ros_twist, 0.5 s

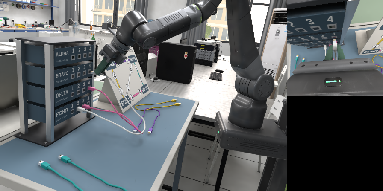R 681 226 223, 57 -9 -82, -18 -98 -1, 13. Camera 374 1061 414, 15 -94 -29, -98 -18 11

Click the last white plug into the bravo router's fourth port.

twist: {linear: {x: 0.024, y: -0.004, z: 0.000}, angular: {x: 0.00, y: 0.01, z: 0.01}}
gripper: {position: 0.000}
